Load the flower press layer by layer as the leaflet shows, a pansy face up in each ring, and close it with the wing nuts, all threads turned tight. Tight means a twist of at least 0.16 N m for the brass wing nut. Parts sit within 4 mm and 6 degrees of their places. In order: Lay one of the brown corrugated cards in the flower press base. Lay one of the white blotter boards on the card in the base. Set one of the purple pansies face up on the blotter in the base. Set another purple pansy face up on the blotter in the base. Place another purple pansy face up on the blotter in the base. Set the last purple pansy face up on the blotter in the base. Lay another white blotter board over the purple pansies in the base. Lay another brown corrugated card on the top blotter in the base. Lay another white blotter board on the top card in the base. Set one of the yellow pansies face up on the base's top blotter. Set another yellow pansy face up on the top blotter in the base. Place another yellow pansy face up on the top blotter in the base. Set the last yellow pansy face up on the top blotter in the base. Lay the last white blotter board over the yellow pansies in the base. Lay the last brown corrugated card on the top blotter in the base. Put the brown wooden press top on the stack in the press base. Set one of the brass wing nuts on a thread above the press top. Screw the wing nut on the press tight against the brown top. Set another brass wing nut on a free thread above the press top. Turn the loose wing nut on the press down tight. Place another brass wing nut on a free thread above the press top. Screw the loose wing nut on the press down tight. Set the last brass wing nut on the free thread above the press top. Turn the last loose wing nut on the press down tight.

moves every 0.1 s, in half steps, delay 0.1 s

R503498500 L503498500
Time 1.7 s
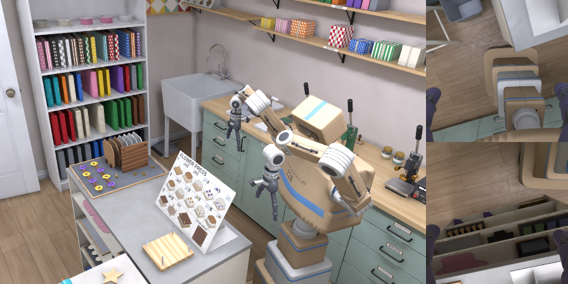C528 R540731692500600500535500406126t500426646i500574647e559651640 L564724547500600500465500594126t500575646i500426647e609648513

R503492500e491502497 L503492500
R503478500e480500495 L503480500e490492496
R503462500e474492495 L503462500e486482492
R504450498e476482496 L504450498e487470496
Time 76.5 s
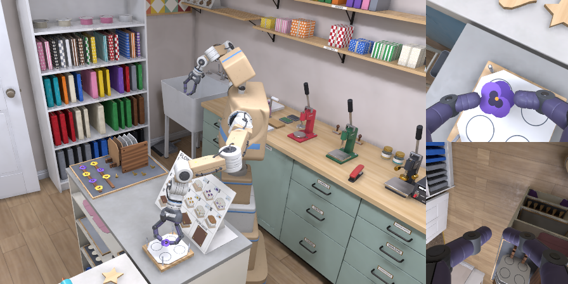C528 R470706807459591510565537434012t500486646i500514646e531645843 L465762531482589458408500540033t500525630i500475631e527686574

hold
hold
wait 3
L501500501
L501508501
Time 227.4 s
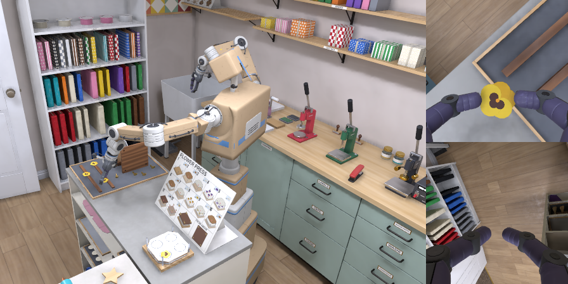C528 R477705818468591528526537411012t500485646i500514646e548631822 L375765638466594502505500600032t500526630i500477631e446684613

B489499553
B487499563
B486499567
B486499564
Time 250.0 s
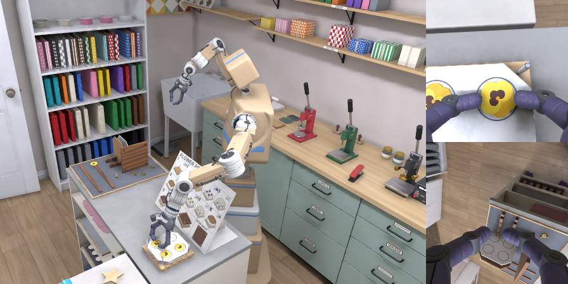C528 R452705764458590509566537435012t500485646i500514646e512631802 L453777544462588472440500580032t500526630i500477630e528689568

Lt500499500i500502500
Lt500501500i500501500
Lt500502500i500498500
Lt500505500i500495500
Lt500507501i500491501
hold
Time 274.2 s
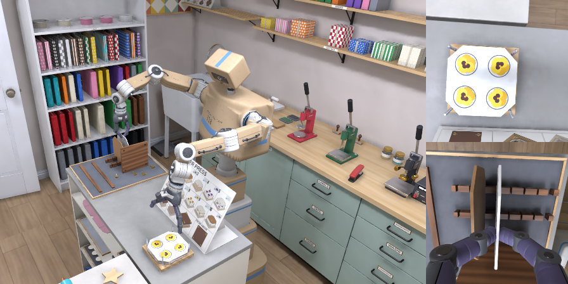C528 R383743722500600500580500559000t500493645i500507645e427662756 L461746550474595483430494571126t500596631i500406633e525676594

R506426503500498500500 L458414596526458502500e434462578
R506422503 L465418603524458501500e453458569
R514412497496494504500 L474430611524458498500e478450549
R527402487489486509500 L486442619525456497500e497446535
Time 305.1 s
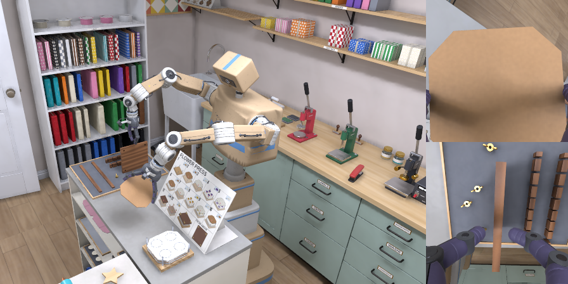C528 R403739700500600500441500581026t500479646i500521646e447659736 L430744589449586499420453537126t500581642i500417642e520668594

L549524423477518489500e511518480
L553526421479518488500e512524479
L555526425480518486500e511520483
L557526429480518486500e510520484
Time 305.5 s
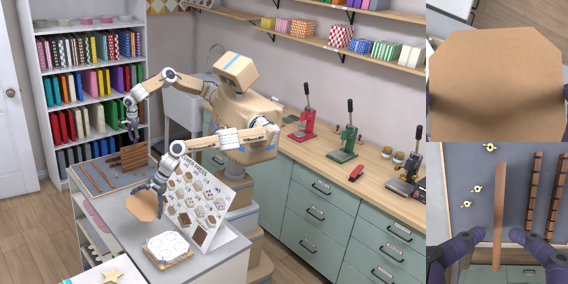C528 R403739700500600500441500581026t500479646i500521646e447659736 L441751570457590490423469556126t500581642i500417642e525672587

L561524428480520486500e512522481
L565526429483520483500e514522483
L566524434483520483500e512524484
L565524441483520483500e510522487
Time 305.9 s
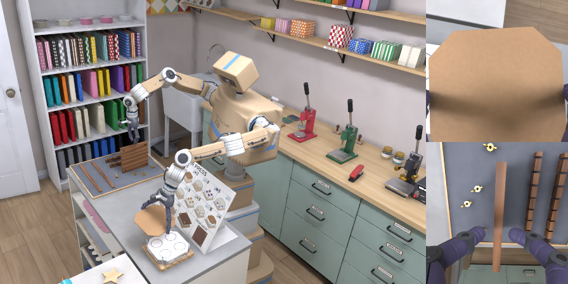C528 R403739700500600500441500581026t500479646i500521646e447659736 L452756556464592485429484569126t500581642i500417642e529674583

L564526445486518483500e512520487
L553528456488516486500e504524493
L540528469493510490500
L525522482494506494500
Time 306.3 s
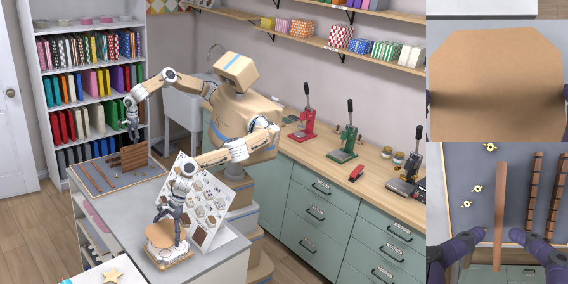C528 R403739700500600500441500581026t500479646i500521646e447659736 L464762544472594480438498579126t500581642i500417642e533678579

R503500506 L513518495
L504508501
L502500504500500500500
hold
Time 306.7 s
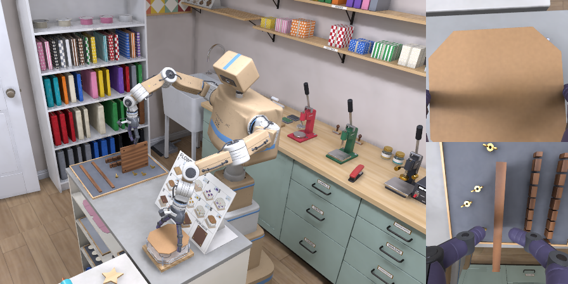C528 R403739700500600500441500581026t500479646i500521646e447659736 L466766542473594479439500580126t500581642i500417642e534681578

hold
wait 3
R504500507 L502496507
R503500508 L500494508
hold
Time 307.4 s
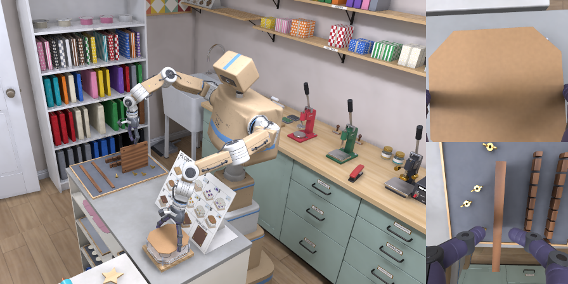C528 R403739701500600500441500581026t500479646i500521646e447659737 L466766543473594479439500580126t500581642i500417642e534681578

R503498506
hold
hold
R504502504 L503498503
R504508504 L503500503
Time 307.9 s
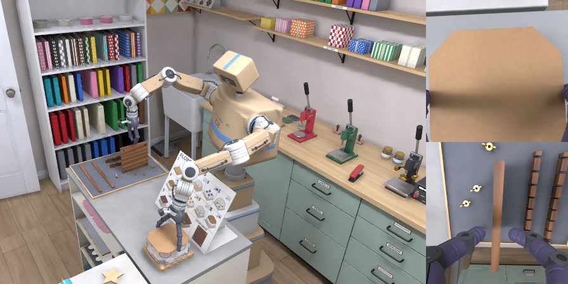C528 R403739701500600500441500581026t500479646i500521646e447659737 L466766543473594479439500580126t500581642i500417642e533680578

R504518504 L503504506499500501500
R503530503 L503508506497502503500
R503534503 L503516503
R503534503 L503526503
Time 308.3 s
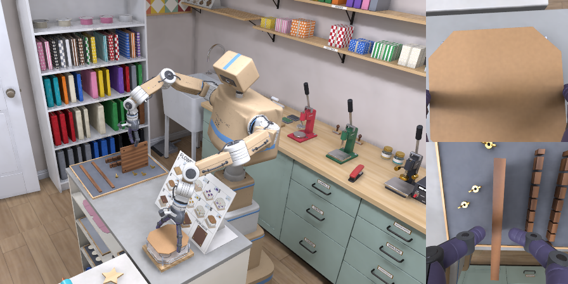C528 R403744701500600500441500581026t500479646i500521646e446661737 L466768543472593478440500580126t500581642i500417642e534681578

R503526503 L502528504499500501500
R503516506 L502526504
R504506504 L503516503
L504508504
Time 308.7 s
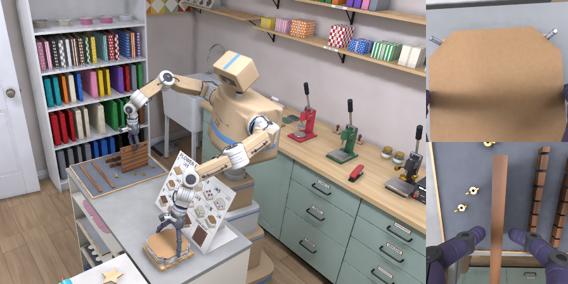C528 R403749701500600500441500581026t500479646i500521646e444664738 L466774543471593478440500580126t500581642i500417642e534685578

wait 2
Lt500494503i500507503
Rt500504500i500496500 Lt500497501i500503501
Lt500501500i500499500
Rt500504500i500496500 Lt500503498i500498499
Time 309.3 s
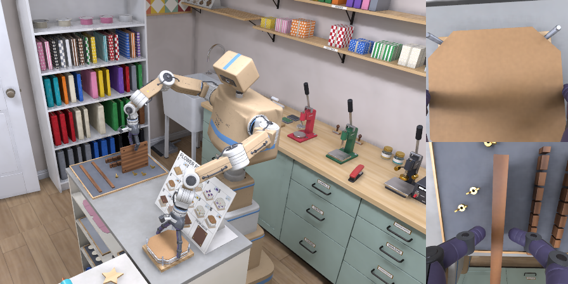C528 R403750701500600500441500581024t500479646i500520646e444664738 L466775543471593478440500580126t500581643i500417642e533686578

Rt500504500i500496500 Lt500505497i500496498
Rt500504500i500496500 Lt500512491i500490491
Rt500504500i500496500 Lt500517486i500483487
Rt500504500i500496500 Li500486489
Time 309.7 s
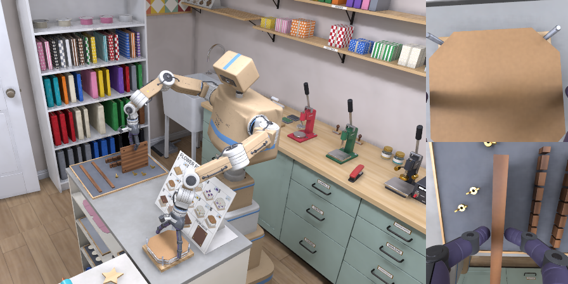C528 R403749701500600500441500581013t500485646i500515646e444664738 L466775543471593478440500580126t500589637i500410637e534686578

Rt500504500i500496500 Li500491494
Rt500501500i500499500
Rt500509496i500485493
Rt500519490i500471484
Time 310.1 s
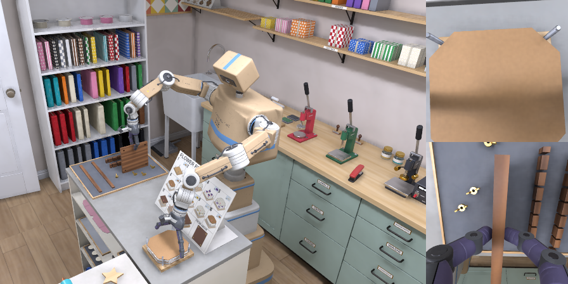C528 R403749701500600500441500581009t500487646i500513647e444664738 L466775543471593478440500580126t500600627i500398629e534686578

Rt500525486i500464477 Li500501500
R504494504t500524486i500466478
R504486504t500524486i500465478
R503470503
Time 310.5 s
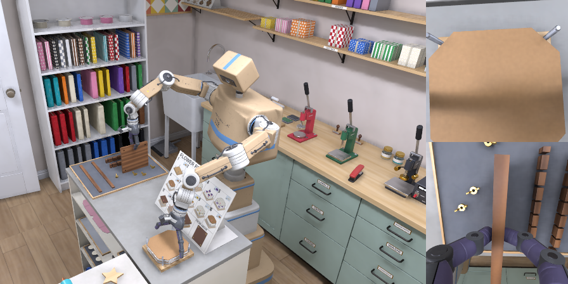C528 R403749701500600500441500581005t500489645i500511646e444664738 L466775543471593478440500580126t500600627i500401631e534686578

R503454503 L503492503
R506440503 L503480503
R509432503497500500500 L503462503
R524432495489502495500 L499440513503494500500
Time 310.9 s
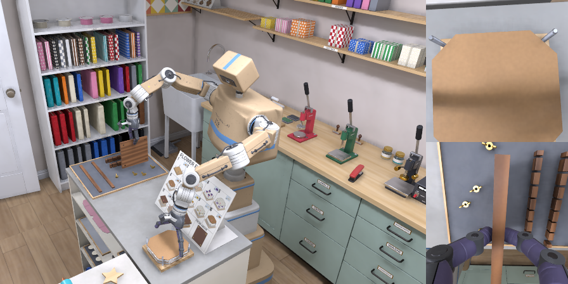C528 R403739701500600500441500581005t500489645i500511646e446660738 L466773543471593478440500580126t500600627i500401631e534685578

R542440488479504488500 L491420524508486500500
R566452477466506478500 L480408544518472501500
R588462468456508471500 L466404564527458501500
R601466461447508466500 L456404580533446501500
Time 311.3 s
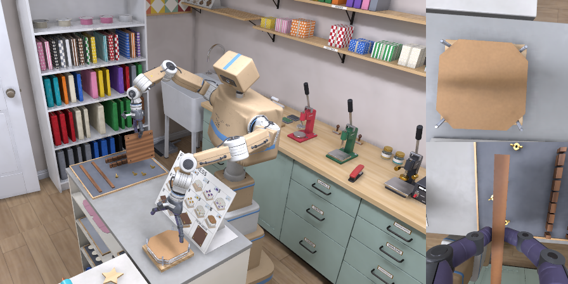C528 R414728695510598481445521580005t500489645i500511646e446653748 L462756549473595483429493570126t500600627i500401631e533677579

R607466458444508463500 L454406592538438498500
R605466457444508463500 L458412601540434496500
R607468455444508463500 L460412614538432495500
R591472463453506466500 L471420622537432491500
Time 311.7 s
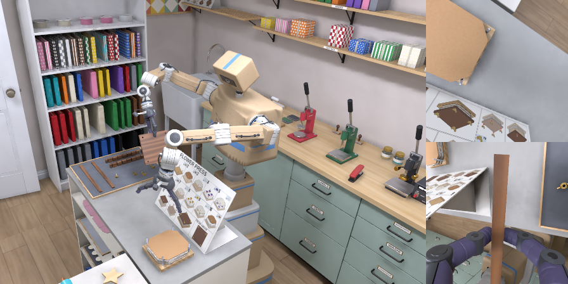C528 R436721685529578445459562567005t500489645i500511646e441663773 L452737568479598498406480528126t500600627i500401631e517671597

R569476472464504474500 L488434625535434487500e486462555
R546484481476504482500 L496442626534438485500e501452540
R525490488487502490500 L497446627529444487500e501456540
L499448632525454488500e501460540
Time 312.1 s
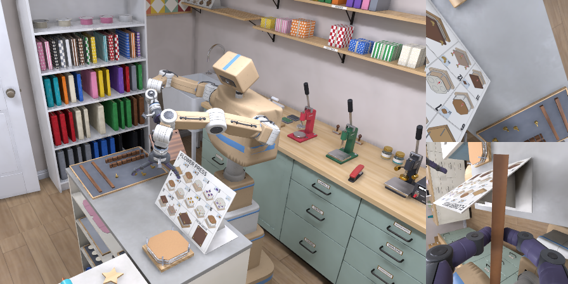C528 R449717679538559428472581552005t500489645i500511646e441677784 L448722599486598515404490473126t500600627i500401631e512660614

L503454633521464490500e506460534
R503498500499500499500 L511464636514476491500e515458522
L521472640508484494500e519460512
L528480641506492497500e520468502
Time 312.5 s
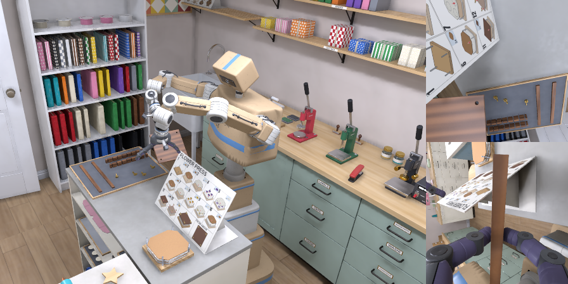C528 R449717679538558428473582551005t500489645i500511646e441678784 L448715623488597521411499455126t500600627i500401631e514653618

L533488639e513478507
L533492634
L529494620
L525494593
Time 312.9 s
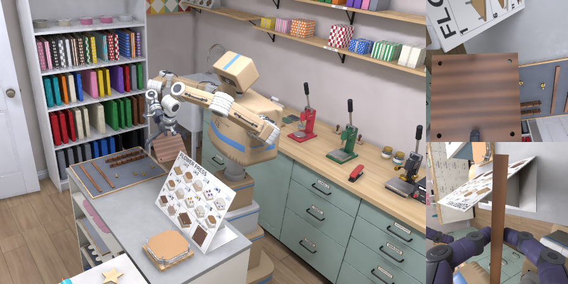C528 R449717679538558428473582551005t500489645i500511645e440678784 L454712652488597522412500452126t500600627i500401631e517647620

L518494562
L511496529
L506498508
hold
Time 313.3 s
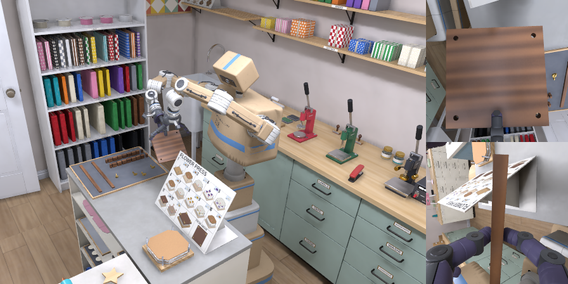C528 R449717679538558428473582551005t500489645i500511645e440678784 L457712663488597522412500453126t500600627i500401631e516646624

hold
L506498500
hold
hold
R504496496
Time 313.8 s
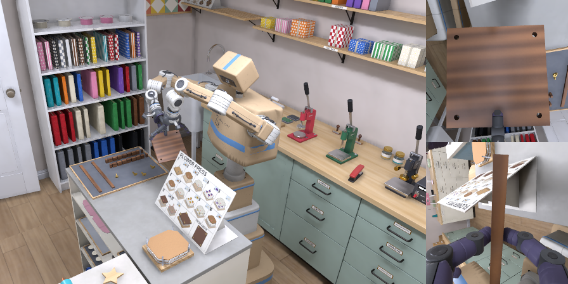C528 R449717679538558428473582551005t500489645i500511645e440678784 L457712663488597523412500453126t500600627i500401631e516646624

hold
hold
hold
L503506503501500501500t500496504i500502502
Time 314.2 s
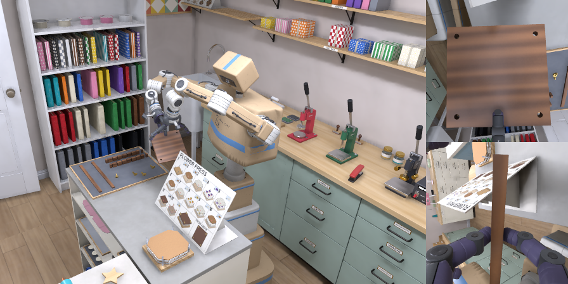C528 R449717678538558428473582551005t500489645i500511645e440678784 L457712663488597523412500453126t500600627i500401631e516646624

L502518504503500503500t500496503i500506504
L500536506504500504500t500497503i500502501
L499548510504500504500t500496503i500507505
L499550513506500503500t500501499i500499499
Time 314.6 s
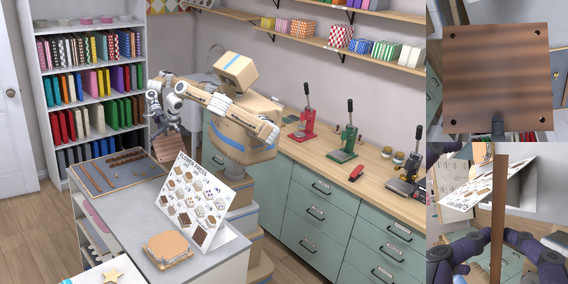C528 R449717678538558428473582551005t500489645i500511645e440678784 L456716664487596524412500453126t500597630i500405633e515649621

L497544511506502503500t500501500
L500532506t500501499
L503516503
L504504501i500499499
